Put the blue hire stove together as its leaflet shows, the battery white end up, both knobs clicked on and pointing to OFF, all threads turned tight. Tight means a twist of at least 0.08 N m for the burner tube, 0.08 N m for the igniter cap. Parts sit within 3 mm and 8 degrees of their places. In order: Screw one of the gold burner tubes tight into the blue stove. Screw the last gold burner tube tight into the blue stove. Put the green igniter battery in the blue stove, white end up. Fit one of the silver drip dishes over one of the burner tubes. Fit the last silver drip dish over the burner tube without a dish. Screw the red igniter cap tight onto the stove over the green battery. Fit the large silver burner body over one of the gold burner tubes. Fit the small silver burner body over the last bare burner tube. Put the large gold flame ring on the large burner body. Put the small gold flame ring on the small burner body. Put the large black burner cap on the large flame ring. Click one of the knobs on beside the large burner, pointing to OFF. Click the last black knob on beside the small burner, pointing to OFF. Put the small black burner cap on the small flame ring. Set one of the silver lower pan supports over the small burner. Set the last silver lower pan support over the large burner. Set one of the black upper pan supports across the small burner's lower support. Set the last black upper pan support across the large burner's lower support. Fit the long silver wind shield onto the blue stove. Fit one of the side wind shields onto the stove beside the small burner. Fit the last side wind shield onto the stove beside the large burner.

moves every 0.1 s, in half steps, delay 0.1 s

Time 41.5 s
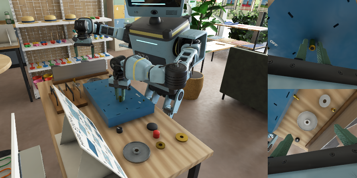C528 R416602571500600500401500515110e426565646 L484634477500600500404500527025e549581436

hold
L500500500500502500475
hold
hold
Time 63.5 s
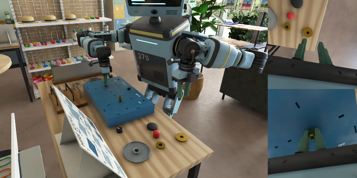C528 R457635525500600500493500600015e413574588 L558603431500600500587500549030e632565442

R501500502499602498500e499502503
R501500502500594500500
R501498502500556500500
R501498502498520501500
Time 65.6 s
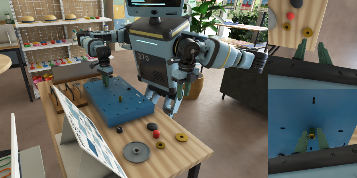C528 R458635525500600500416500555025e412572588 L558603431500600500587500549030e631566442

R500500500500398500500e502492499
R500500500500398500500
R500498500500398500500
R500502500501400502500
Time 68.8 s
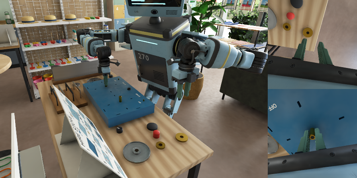C528 R458635525500600500513500401015e413569587 L558603431500600500587500549030e632566442

R500500500500602500500
R499500503497602499500
R499500503497600499500e500502504
R499500503500600500500
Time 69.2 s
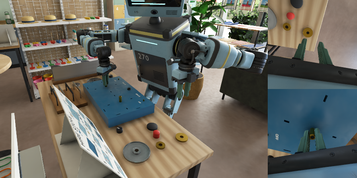C528 R458635525500600500439500421015e412570587 L558603430500600500587500549030e632566442

R501500502500600500500
R501500502499600498500
R501500502499602498500e500500504
R501500502500602500500
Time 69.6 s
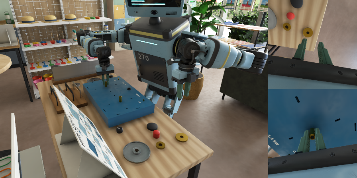C528 R458635525500600500401500485015e412571588 L558603431500600500587500549030e631566442

R501500502500602500500
R501500502500602500500
R501500502500602500500e499502503
R501500502499600498500
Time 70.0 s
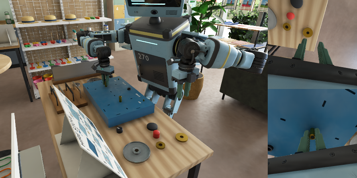C528 R458635525500600500419499559015e413572588 L558603431500600500587500549030e631566442

R501500502500602500500
R501500502500602500500
R501500502499600498500e499502503
R501500502500600500500
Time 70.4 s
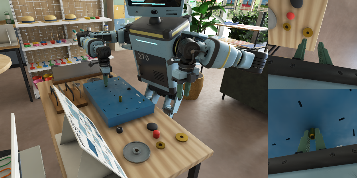C528 R457635525500600500484500599015e412574588 L558603431500600500587500549030e631566442

R501500502498600501500
R501500502497594499500
R503500501500558500500
R503500501500520500500e500494500
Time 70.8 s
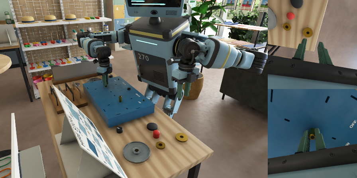C528 R457635525500600500552500585015e413575588 L558603430500600500587500549030e631566442

hold
hold
R501500502500500500510
hold
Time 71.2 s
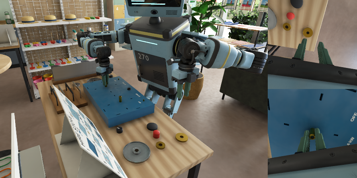C528 R457635525499600500555500583015e413574588 L558603431500600500587500549030e631566442

hold
hold
R499500498500492500500
R499500498500456500500
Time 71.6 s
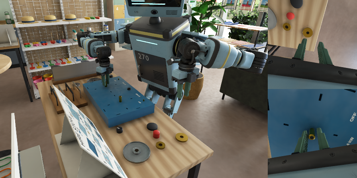C528 R458635525499600500555500584025e413574588 L558603431500600500587500549030e631566442

R502498499500418500500
R500498500500400500500
R500500500500398500500e500490500
R500500500500400500500
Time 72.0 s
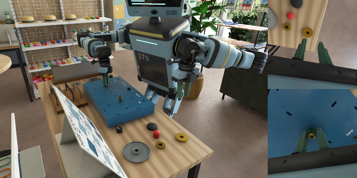C528 R458635525500600500497500600025e413573588 L558603431500600500587500549030e632566442

R500500500500400500500
R500502500500398500500
R500500500500398500500e499492498
R500500500501400502500
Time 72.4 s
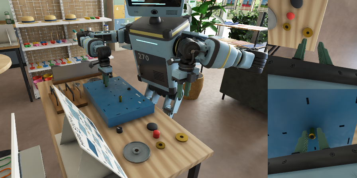C528 R458635525500600500428500569025e412572588 L558603431500600500587500549030e631566442

R500500500501400502500
R500498500500398500500
R500500500500398500500e502490499
R500500500501398502500
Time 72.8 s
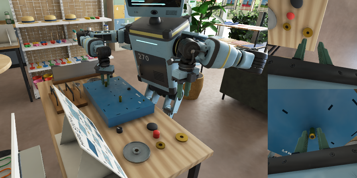C528 R458635525500600500400500499025e412571588 L558603431500600500587500549030e631566442

R500500500501398502500
R500502500502400499500
R500500500500398500500e501492497
R500500500501400502500
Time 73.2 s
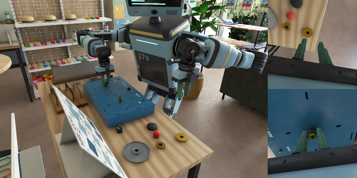C528 R458635525500600500429500430025e413570588 L558603431500600500587500549030e631566442

R500498500501398502500
R500500500500398500500
R500500500500398500500e499494503
R500500500500400500500
